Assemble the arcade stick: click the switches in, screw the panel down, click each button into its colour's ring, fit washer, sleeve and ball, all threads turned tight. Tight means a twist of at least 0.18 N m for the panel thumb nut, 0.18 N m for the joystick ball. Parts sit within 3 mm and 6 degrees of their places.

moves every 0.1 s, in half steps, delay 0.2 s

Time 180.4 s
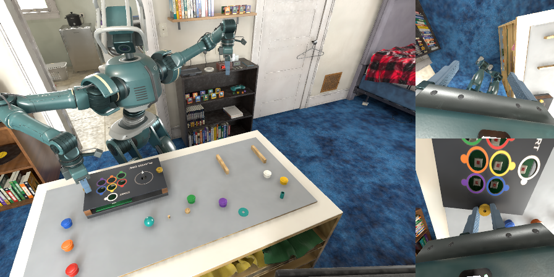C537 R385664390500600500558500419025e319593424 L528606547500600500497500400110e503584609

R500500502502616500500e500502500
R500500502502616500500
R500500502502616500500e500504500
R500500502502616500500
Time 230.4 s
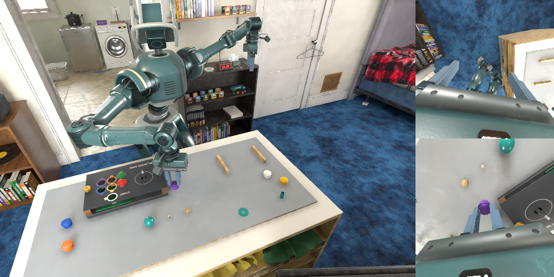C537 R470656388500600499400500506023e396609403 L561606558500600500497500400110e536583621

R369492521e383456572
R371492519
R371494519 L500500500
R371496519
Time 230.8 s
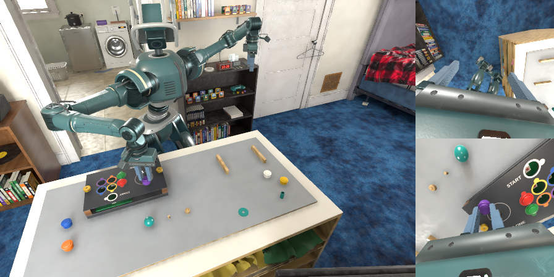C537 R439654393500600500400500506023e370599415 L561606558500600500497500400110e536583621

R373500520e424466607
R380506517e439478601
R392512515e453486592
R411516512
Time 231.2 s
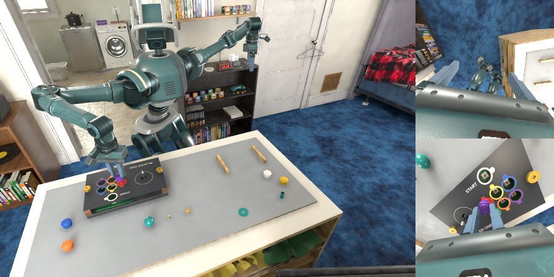C537 R412653397500600500400500506023e352591436 L561606558500600499497500400110e536583621

R432516509
R461518506
R484520501498500500500
R496514499
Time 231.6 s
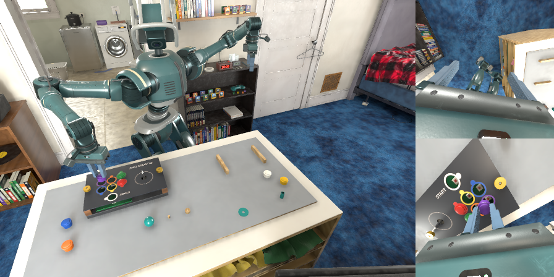C537 R395657399500600501400500506023e344588452 L561606558500600500497500400110e536583621

R498506500
hold
hold
hold
hold
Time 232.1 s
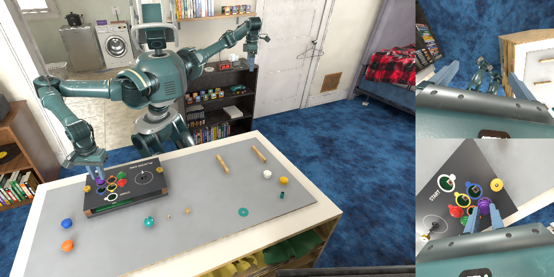C537 R394659400500600500400500506023e344588454 L561606558500600500497500400110e536583621

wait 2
R500502500
R500506502
R500510502
R500510500
R500512500
R500512500
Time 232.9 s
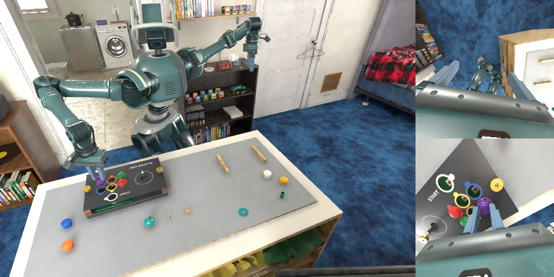C537 R394661400500600500400500506023e344588454 L561606558500600500497500400110e536583621

R500510500
R500510500
R500512500
R500512500
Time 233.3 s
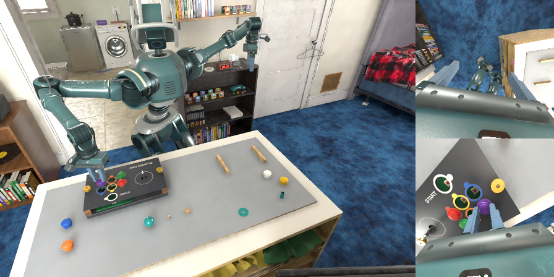C537 R394663400500600500400500506023e344588453 L561606558500600500497500400110e536583621

R500510500
R500510500
R500514500
R500518500e501508496
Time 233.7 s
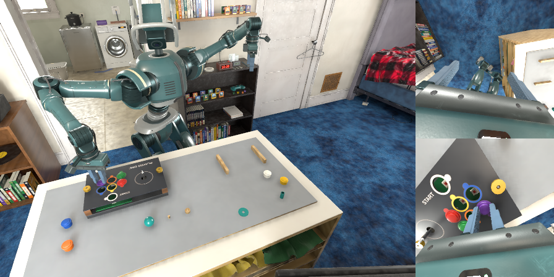C537 R394665400500600500400500506023e344588453 L561606558500600499497499400110e536583621

R500522500e501510494
R500524500e501508494
R500530500e501504494
R500534500e504506490
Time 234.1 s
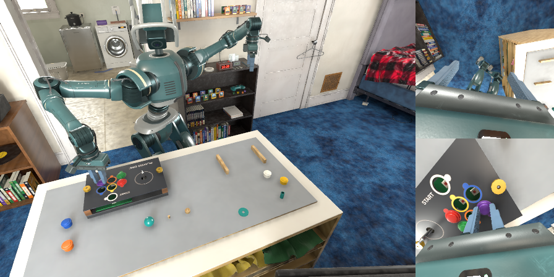C537 R394665400500600499400500506023e344589453 L561606559500600499497499400110e536583621

R500538500e504508488
R500504498502500500500
hold
L499498496
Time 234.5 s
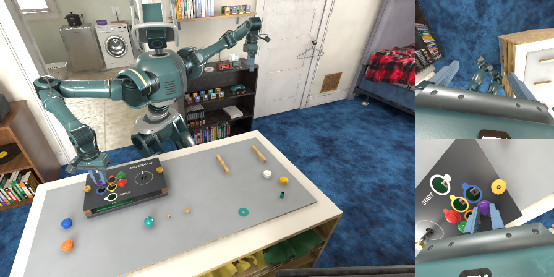C537 R394665400500600499400500506023e344589452 L561607559500600499497499400110e536583621

hold
hold
hold
R500502498
hold
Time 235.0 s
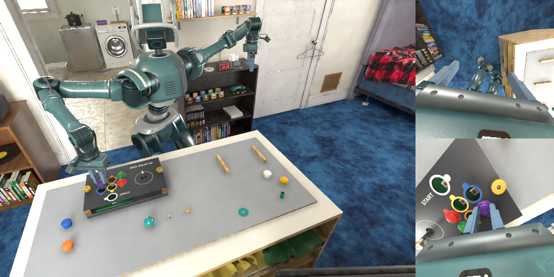C537 R394665400500600500400500506023e344589452 L561606558500600499497499400110e536583621

hold
hold
R500500500500500500500
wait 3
R500500500500500500510
R500500500500500500507
hold
hold
R500498500
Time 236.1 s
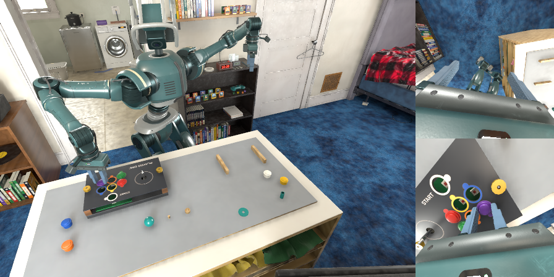C537 R394665400500600500400500506030e344589452 L561606558500600500497500400110e536583621

R500484498
R496470489500500500504
R480466460
R463472427e508506475
R452482399e515512456
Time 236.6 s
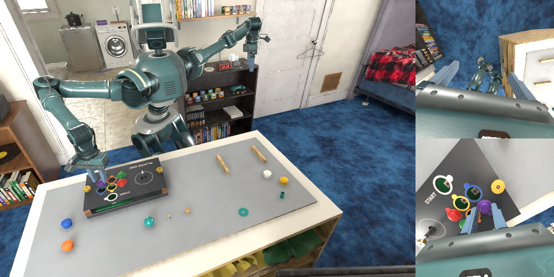C537 R394662399500600500400500506031e344588453 L561606558500600500497500400110e536583621

R446498386e524518439
R447524390e529522434
R453544403e530524438
R462548423e529522448
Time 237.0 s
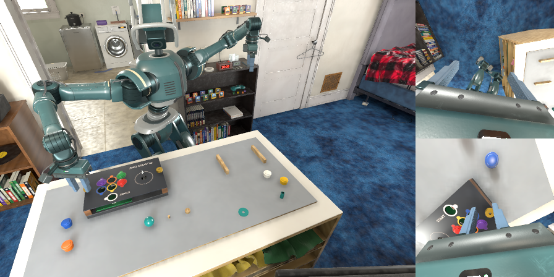C537 R386658383500600500400500506034e347590444 L561606558500600500497500400110e536583621

R471544443
R483536467
R492528487
hold
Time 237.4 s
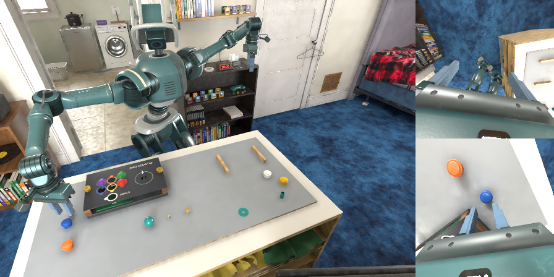C537 R377666365501600501400500506034e353595433 L561607558500600500497500400110e536584621

R500504500
hold
hold
hold
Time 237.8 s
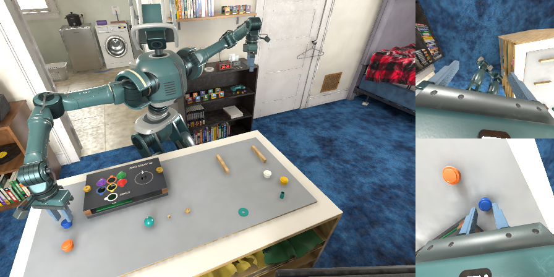C537 R376670362500600500400500506034e354596431 L561606558500600500497500400110e536584621

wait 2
R498510500
R498518500
R498518500
R500514498
R500508500
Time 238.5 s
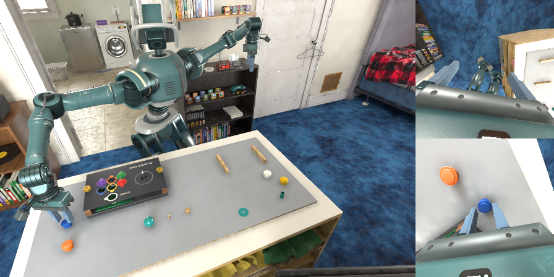C537 R375672362500600500400500506034e355596431 L561606558500600500497500400110e536584621

hold
hold
R498500500500500500466
hold
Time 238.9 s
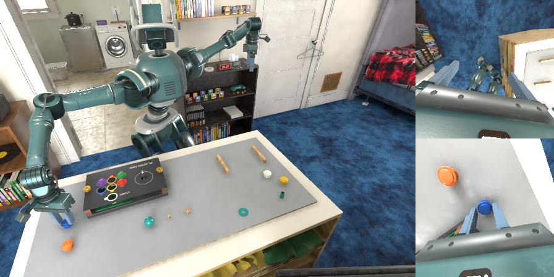C537 R375674362500600500400500506034e355596431 L561606558500600500497500400110e536584621

R500500500
hold
hold
hold
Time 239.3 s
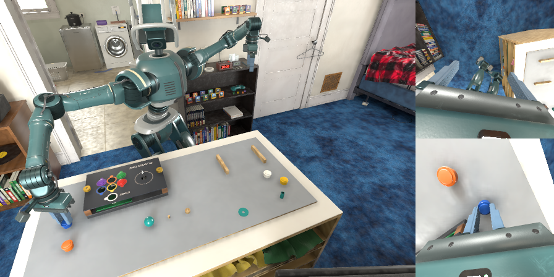C537 R375674362500600500400500506023e355596431 L561606558500600500497500400110e536584621

R500486500
R502468502
R514446516
R529430535e478486533
R549424563e473484544
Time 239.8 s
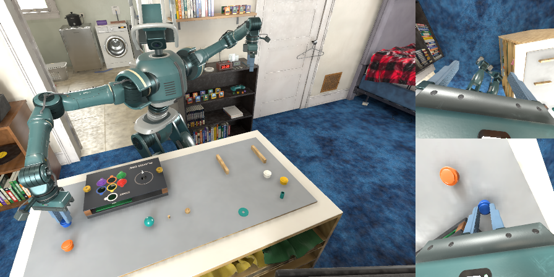C537 R375671362500600500400500506023e355595431 L561606558500600500497500400110e536584621

R564432581e474482546
R568458590e479482543
R568484590e484488534
R558508576e491496521
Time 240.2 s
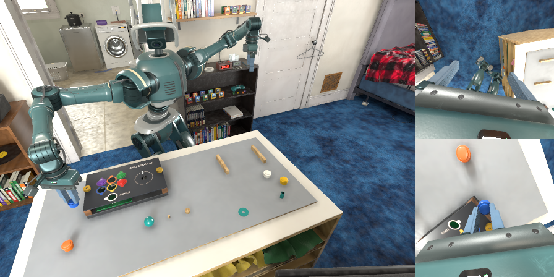C537 R384656373500600499400500506023e349592440 L561607558500600500497500400110e536583621

R545520558
R525526532
R510524514
R502516502
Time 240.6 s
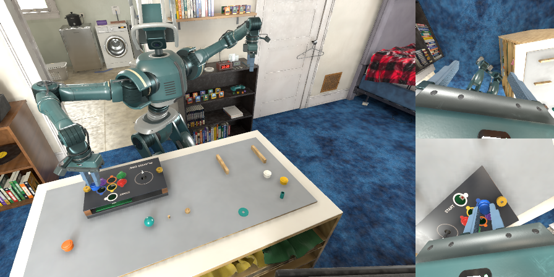C537 R396656389500600499400500506023e347590445 L561606558500600500497500400110e536583621

hold
hold
hold
hold
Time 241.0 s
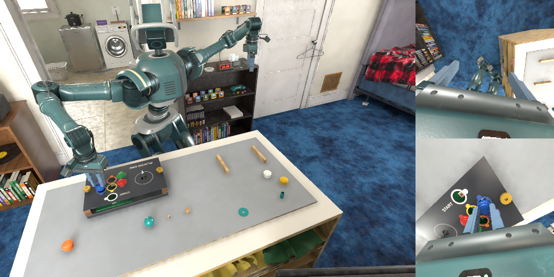C537 R397659391500600500400500506023e347590445 L561606558500600500497500400110e536583621

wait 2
R502502500
R502508500
R500512500
R500512500
R500510500
R500510500
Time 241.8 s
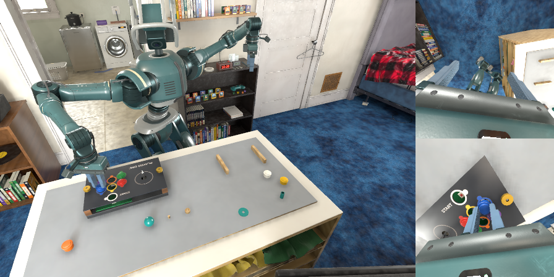C537 R398661391500600500400500506023e347590445 L561606558500600500497500400110e536583621

R500512500
R500512500
R500512500
R500512500
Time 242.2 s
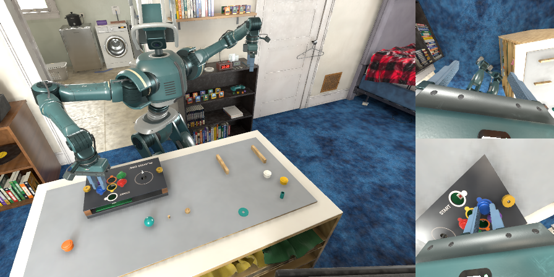C537 R398663391500600500400500506023e347590444 L561606558500600500497500400110e536583621

R500512500
R500512500
R500518500
R500522500
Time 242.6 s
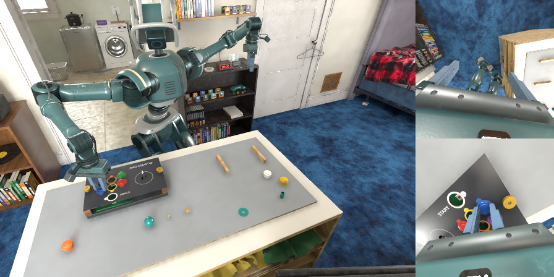C537 R398665391500600499400500506023e348590444 L561606559500600499497499400110e536583621

R500526500
R500532500
R500536500
R500540500
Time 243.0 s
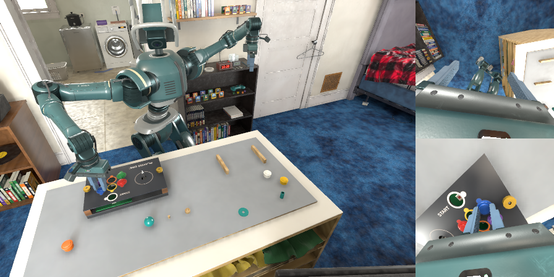C537 R398665391500600499400500506023e348590444 L561607559500600499497499400110e536583621

R499504496500500500500
R500504498502500500500
hold
hold
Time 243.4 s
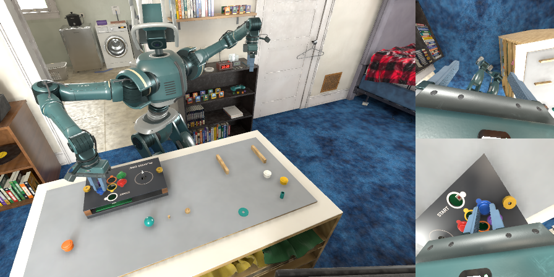C537 R397665391500600499400500506023e348590444 L561607558500600500497500400110e536584622

hold
hold
R500500500
hold
hold
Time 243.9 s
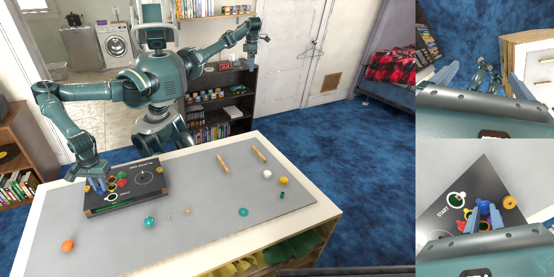C537 R397665391500600500400500506023e348590444 L561606559500600499497499400110e536583621

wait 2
R500500498500500500510
R500500498500500500507
R500502500
hold
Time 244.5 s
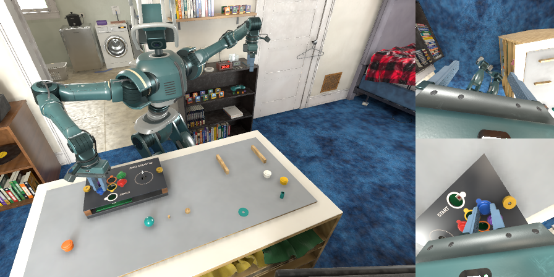C537 R397665390500600499400500507029e348590444 L561606558500600500497500400110e536583621

R500494500
R500482500502500498500
R497474483502500498504
R489474454500500500500
R483482420
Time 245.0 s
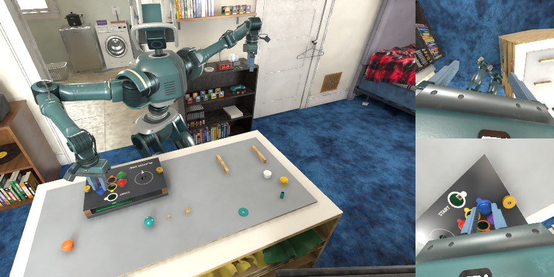C537 R398664390500600500400500506030e348589444 L561606558500600500497500400110e536583621

R477494393e529522444
R473506380e539530433
R472512376
R473520382
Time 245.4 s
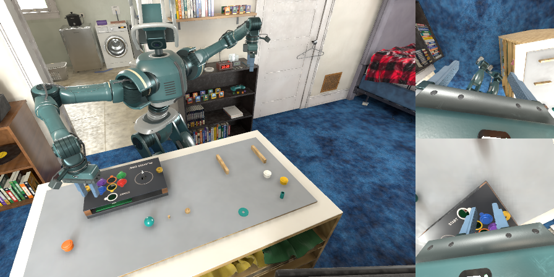C537 R394660376500600500400500507034e352591436 L561606558500600499497499400110e536583621

R475528395
R478532411
R483532430
R489530454
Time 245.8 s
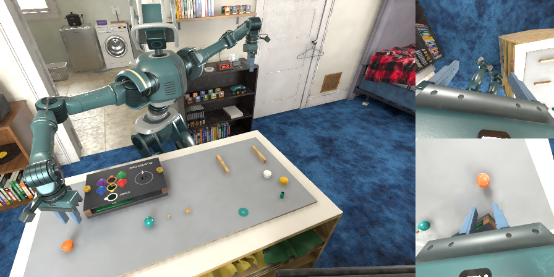C537 R389663352501600501400501507034e363597421 L561606558500600499497499400110e536584621

R494526477
R497518493498500502500
R498508500
R498502500
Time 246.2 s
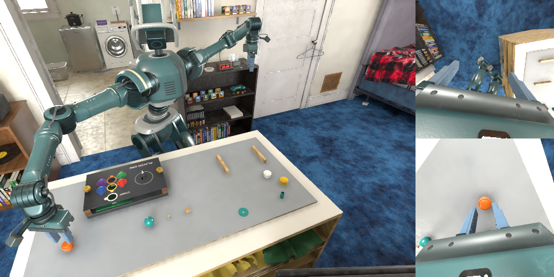C537 R387669341501600501400501506034e373601414 L561606558500600499497500400110e536584621

hold
hold
hold
hold
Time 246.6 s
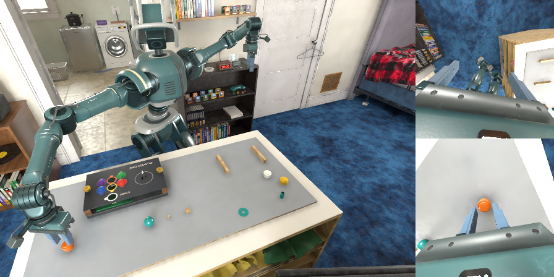C537 R386671341500600500400500506034e373601414 L561606558500600500497500400110e536583621

hold
R500508500
R502516502
R502518502
R502514502
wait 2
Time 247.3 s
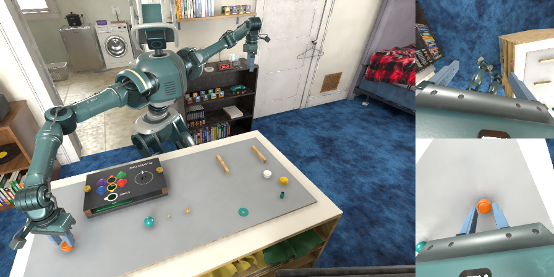C537 R386673341500600500400500506034e373602414 L561606558500600500497500400110e536583621

hold
R500500500500500500466
hold
hold
hold
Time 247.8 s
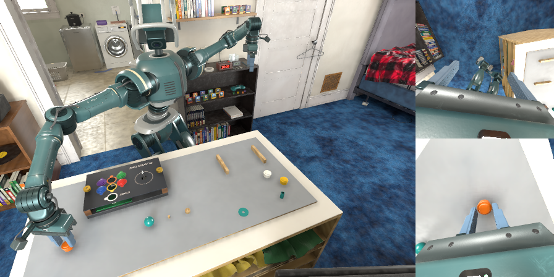C537 R387674342500600500400500506033e373602414 L561606558500600500497500400110e536583621

hold
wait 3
R500488500
R500474500
R500454500
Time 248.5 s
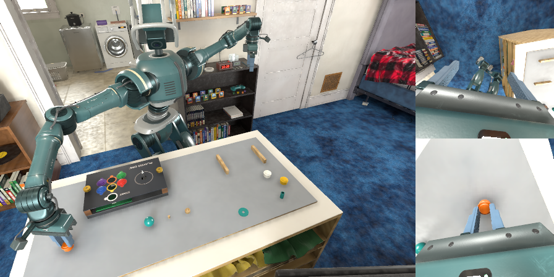C537 R387674342500600500400500506023e373602414 L561606558500600500497500400110e536583621

R502440500
R500446500
R500464500
R500484500
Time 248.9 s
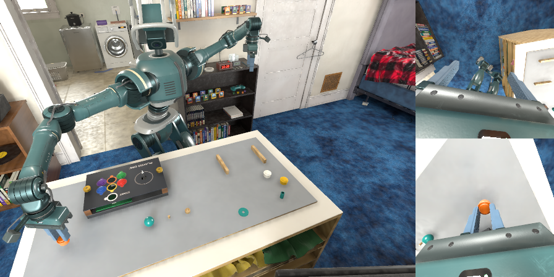C537 R387664342500600500400500507023e371601415 L561606558500600500497500400110e536583621

R500494500
hold
hold
hold
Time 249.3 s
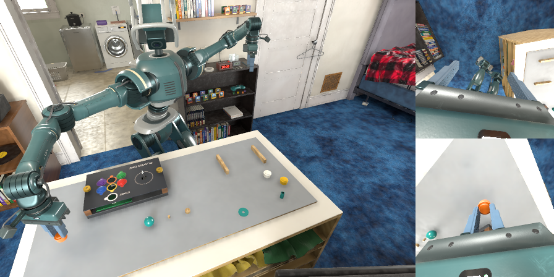C537 R387660342500600500400500507023e371600415 L561606558500600500497500400110e536583621

B502503500
B505507500
L502502500 B509512501
B513518501
B516523501
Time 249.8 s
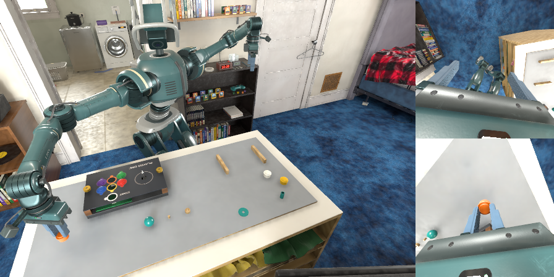C537 R388660342500600500400500507023e372600416 L562606559500600500497500400110e537583622

B519527501
B522530501
B524533501
B526535501
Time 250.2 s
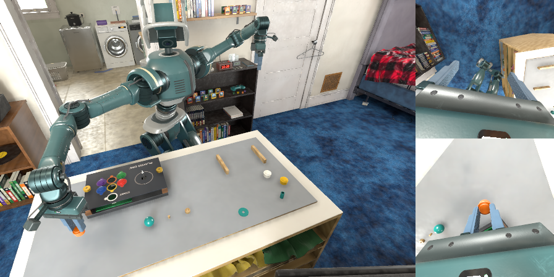C537 R401660347500600500400500506023e383600420 L574606564500600500497500400110e547584626

B527537501
R500500500 B527538501
B527538501
B527537502
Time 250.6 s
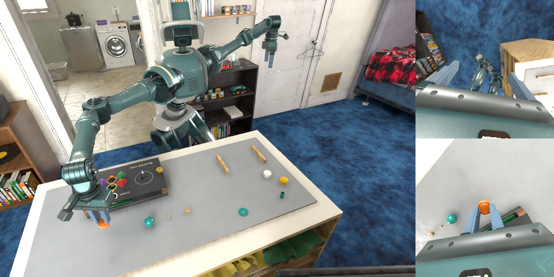C537 R418660354500600500400500506023e400600426 L591607572500600500498500400110e564584633

B526536502
B525534501
B523532501
B520528501
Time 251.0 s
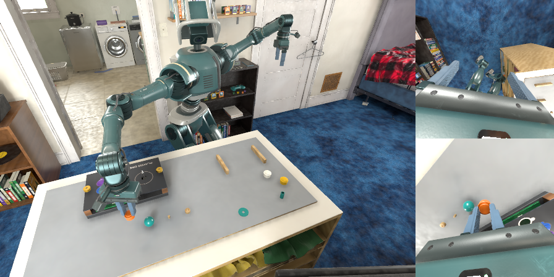C537 R435660360500600500400500505023e418600433 L607607579500600500498500400110e581584641

B517524501
B514520500
B511515500
B507510501
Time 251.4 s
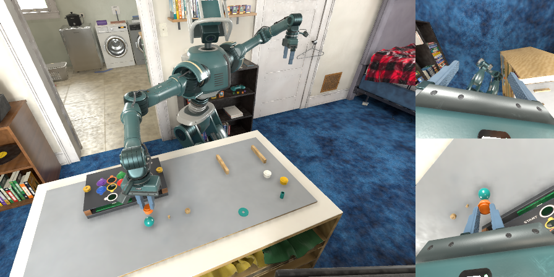C537 R450660366500600500400500505023e432600439 L622607585500600499498499400110e595584647

hold
hold
hold
hold
